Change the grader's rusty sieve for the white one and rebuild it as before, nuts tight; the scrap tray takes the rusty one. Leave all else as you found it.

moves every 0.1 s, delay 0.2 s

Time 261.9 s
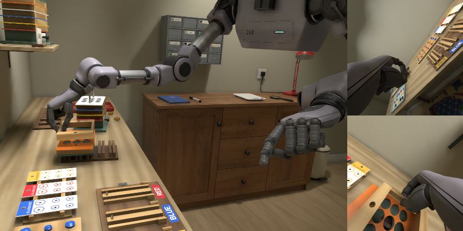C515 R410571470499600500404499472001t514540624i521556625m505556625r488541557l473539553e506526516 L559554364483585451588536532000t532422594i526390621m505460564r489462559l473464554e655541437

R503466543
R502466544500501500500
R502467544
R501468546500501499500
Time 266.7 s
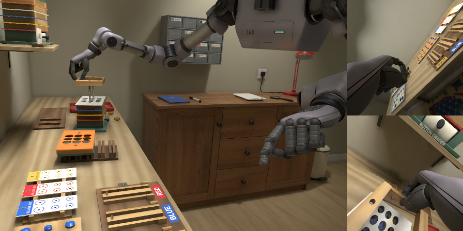C515 R398546554496600497403495474001t515540624i521557625m505556625r488543556l472540551e498517590 L559554364483585451588536532000t532422594i526390621m505460564r489462559l473464554e655541437

R498501500
R498500499
R500500499
R501501500
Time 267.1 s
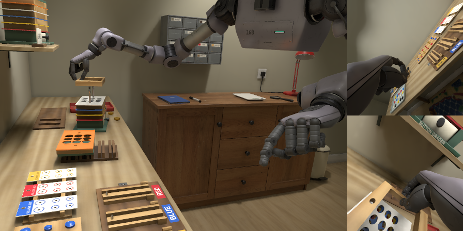C515 R398546554496600497403495475001t515540624i521557625m505556625r488543556l472540551e498517590 L559554364483585451588536532000t532422594i526390621m505460564r489462559l473464554e655541437

hold
R500500500
hold
hold
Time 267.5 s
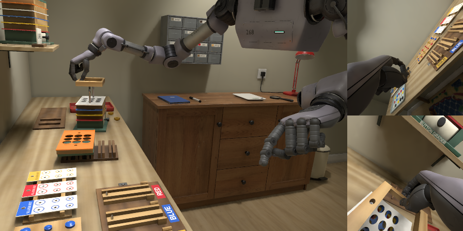C515 R398546554496600497403495475001t515540624i521557625m505556625r488543556l472540551e498517590 L559554364483585451588536532000t532422594i526390621m505460564r489462559l473464554e655541437

R500508499
R500515499500501500500t508541474i498474486
R501514500
R500509500
R499506500
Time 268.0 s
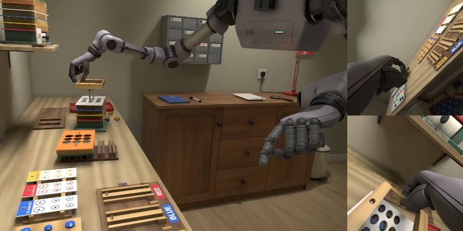C515 R398551554496600497403495475001t515540624i521557625m505556625r488543556l472540551e499519589 L559554364483585451588536532000t532422594i526390621m505460564r489462559l473464554e655541437

R500505500
R500504500
hold
R500499500
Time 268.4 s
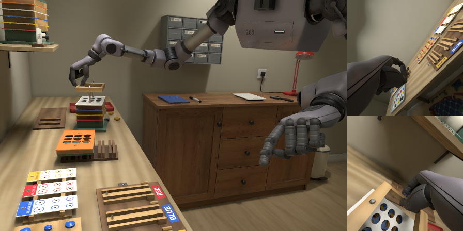C515 R398553554496600497403495475001t515540624i521557625m505556625r488543556l472540551e500520588 L559554364483585451588536532000t532422594i526390621m505460564r489462559l473464554e655541437

hold
R500501500
R500510500
R500519500
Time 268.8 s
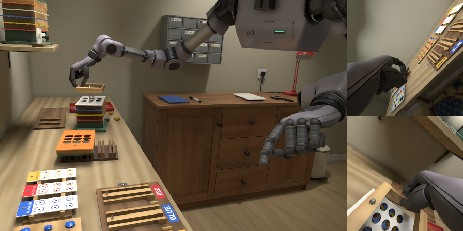C515 R398554554496600497403495475001t515540624i521557625m505556625r488543556l472540551e500520588 L559554365483585451588536532000t532422594i526390621m505460564r489462559l473464554e655541437

R500522500
R500520500
R500515500
R500510500t505533483i498480490m500484491
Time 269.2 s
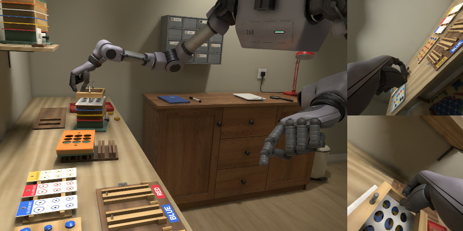C515 R398562554496600497403495475001t515540624i521557625m505556625r488543556l472540551e501523585 L559554364483585451588536532000t532422594i526390621m505460564r489462559l473464554e655541437

R500505500t502512496i499493497m500494497
Rt500499500i500501500m500501500
hold
hold
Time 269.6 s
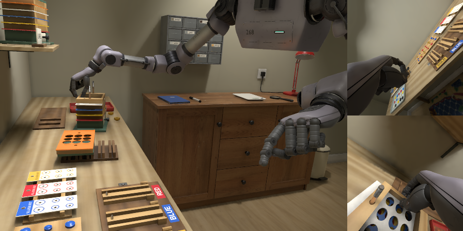C515 R398565554496600497403495475003t515539624i521557625m505556625r488543556l472540551e502524584 L559554364483585451588536532000t532422594i526390621m505460564r489462559l473464554e655541437

Rt500500499i500501500m500501500
Rt500498500i500503500m500503500
Rt500493500i501507500m500507500r500499503l500499502
Rt500489500i501508500m500509500r500499505l501498505
Rt500492500i500505500m500506500r500499505l501497506
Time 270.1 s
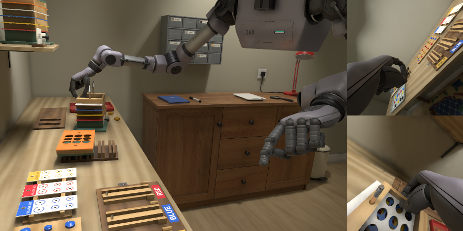C515 R398565554496600497403495475009t515536624i522560626m505559625r488543556l472540551e502524584 L559554364483585451588536532000t532422594i526390621m505460564r489462559l473464554e655541437

Rr500499506l500498505
Rr500499505l500500504
R500498500r500499504l500500502
R500486500
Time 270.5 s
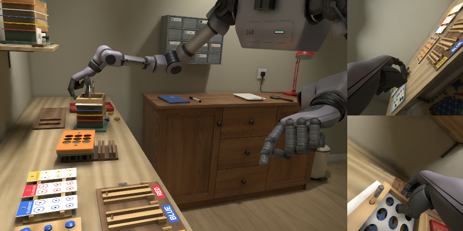C515 R398565554496600497403495475025t515527624i522567626m505567625r489541563l473537557e502524584 L559554364483585451588536532000t532422594i526390621m505460564r489462559l473464554e655541437

R500473500r500499501l500500501
R499463500
R500460500r500500501
R500464500
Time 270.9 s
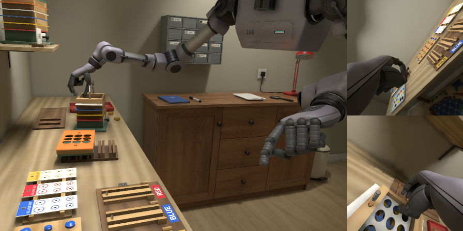C515 R398557554496600497403495475025t515527624i522567626m505567625r489540566l473538559e500520587 L559554364483585451588536532000t532422594i526390621m505460564r489462559l473464554e655541437

R500473500
R500485500
R500495500
hold
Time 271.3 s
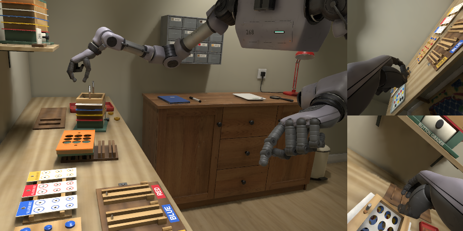C515 R398543554496600497403495475025t515527624i522567626m505567625r489540566l473538560e498516591 L559554364483585451588536532000t532422594i526390621m505460564r489462559l473464554e655541437

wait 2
Rt500496501i500505501m500496498
Rt500484503i502518503m500484486
Rt500471501i503530501m500479470
Rt500467498i503531498m500483459
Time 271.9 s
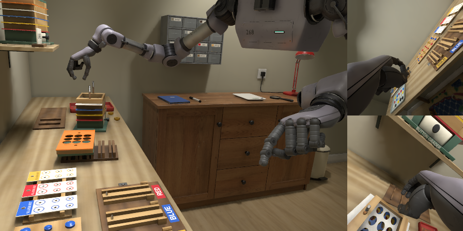C515 R398543554496600497403495475027t515525625i522570626m505564624r489540566l473538560e497516591 L559554364483585451588536532000t532422594i526390621m505460564r489462559l473464554e655541437

Rt500476496i502520496m500493466
Rm500498483
Rm500499494
Rm500500497
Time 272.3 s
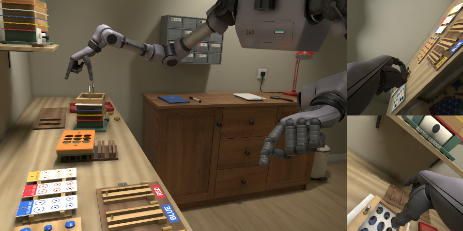C515 R398543554496600497403495475067t515491624i526602626m505544579r489540566l473538560e498516590 L559554364483585451588536532000t532422594i526390621m505460564r489462559l473464554e655541437

hold
hold
Rm500500499
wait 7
R505498483501497499500t500507501i500499500
R511497465501493498500t500511502i499495501
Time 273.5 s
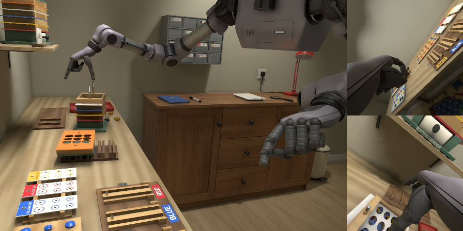C515 R398543554496600497403495475070t515488623i526603625m505543574r489540566l473538560e498516590 L559554364483585451588536532000t532422594i526390621m505460564r489462559l473464554e655541437

R514499454501490498500t500513501i499493500
R514502453501489498500t500507501i499493499
R515506452501489498500t500505500
R515510451501489498500t500504500i499494499
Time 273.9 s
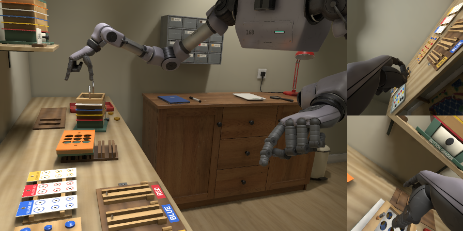C515 R402542539498600498406498465054t515500624i525595627m505543574r489540566l473538560e496522577 L559554364483585451588536532000t532422594i526390621m505460564r489462559l473464554e655541437

R515514453501490498500t500504500i500497500
R514517455501491498500t500505500i499495500
R514521455501490498500t501516500i499485500m500500498r500500497l500500498
R513523456501490498500t500503500i500496500m500501500r500500499l500500499
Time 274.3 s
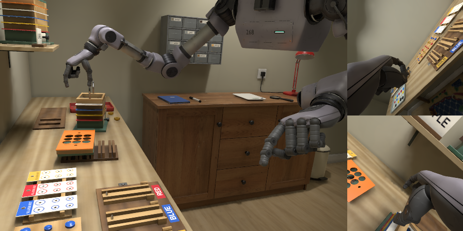C515 R409548516502600500414502449046t515505624i524588626m505543574r489540566l473538560e498529558 L559554365483585451588536532000t532422594i526390621m505460564r489462559l473464554e655541437

R513525457501491498500t500496500i500504500m500500501r500500501l500499500
R513525457501491498500m500500501r500500502l500500501
R513525458501491498500r500500501
R513525458500491498500
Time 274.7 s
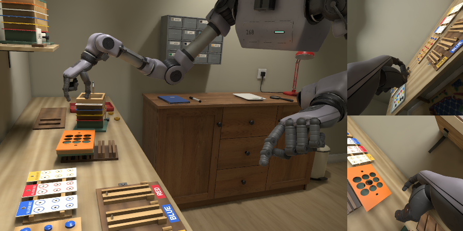C515 R413557499505600502421505439041t515508625i524585626m505544574r489540566l473537559e501531541 L559554364483585451588536532000t532422594i526390621m505460564r489462559l473464554e655541437

R514525458500491498500
R513526459501491499500
R510526468501493499500
R507524478500495499500
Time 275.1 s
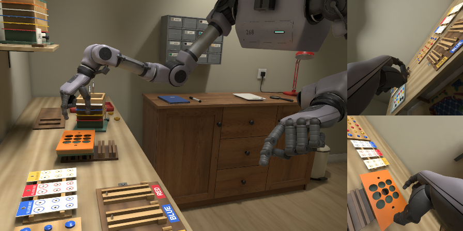C515 R419568480507600503431508428046t515505625i524588626m505544574r489540566l473538559e504530527 L559554364483585451588536532000t532422594i526390621m505460564r489462559l473464554e655541437

R503514491
R501505497
hold
hold
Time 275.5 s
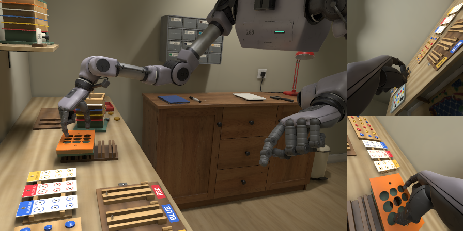C515 R421576472508600504435509424046t515505625i524588626m505544574r489540566l473538559e505529523 L559554364483585451588536532000t532422594i526390621m505460564r489462559l473464554e655541437

R500509500500499500500
R500517500i500499500
R500516499500499500500t500503500i500496500
R500513499
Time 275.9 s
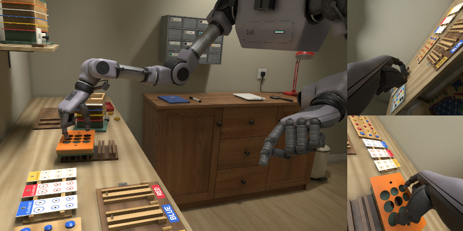C515 R421580472508600504436509424046t515505625i524588626m505544574r489540566l473538559e505528523 L559554364483585451588536532000t532422594i526390621m505460564r489462559l473464554e655541437

R500511500t500503500i500496500
R501511501t500503500
Ri500498500
R500502500t500502500
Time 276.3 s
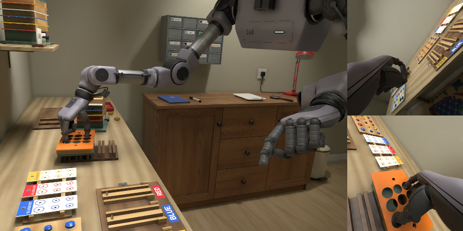C515 R421585472508600505436509423040t515508625i524583626m505544574r489540566l473538559e504528522 L559554364483585451588536532000t532422594i526390621m505460564r489462559l473464554e655541437

Ri500496500
Rt500506500i499492499m500500498r500500498l500500498
Rt500501500i500498500m500499500r500499500l500499500
Rt500503500i500497500m500500501l500500501
Rt500505500i500496500m500500501r500500501l500500501
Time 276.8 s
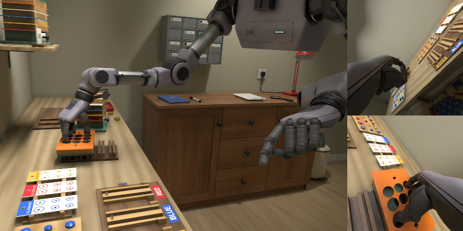C515 R421586472508600504436509423033t515512625i523577625m505544573r489540565l473538559e504528522 L559554364483585451588536532000t532422594i526390621m505460564r489462559l473464554e655541437

Rt500509500
Rt500511500i499495500
Rt501502500i500497500
Rt501506499i499490498m500500498r500500498l500500498
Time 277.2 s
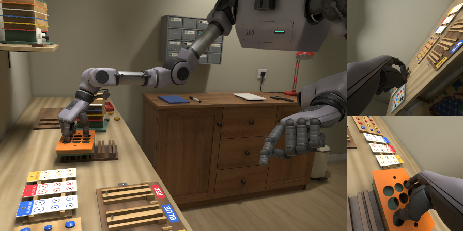C515 R421586472508600505436509423026t515518625i523575626m505543574r489540566l473538560e504528522 L559554364483585451588536532000t532422594i526390621m505460564r489462559l473464554e655541437

R500500500t502512497i499483496m500500497r500500497
Rt501516497i499484496m500500497r500500497l500500497
Rt501518496i499484496m500500497r500500497
Ri499486497m500500497r500500497l500500498
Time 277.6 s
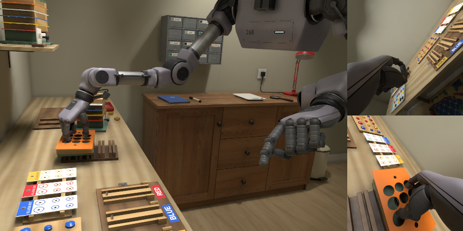C515 R421586472508600505436509423023t515518624i522569624m505543572r489540564l473538557e504528522 L559554364483585451588536532000t532422594i526390621m505460564r489462559l473464554e655541437

Rm500500497r500500497l500500498
Rt503516497m500500497r500500497l500500498
hold
Rm500500497r500501497l500501498
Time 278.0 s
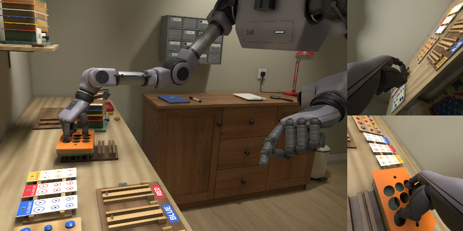C515 R421586472508600505436509423022t513520624i523570625m505544568r489540560l473538555e504528522 L559554364483585451588536532000t532422594i526390621m505460564r489462559l473464554e655541437

hold
R499499500m500500497l500501498
Rm500501498r500501499l500501498
hold
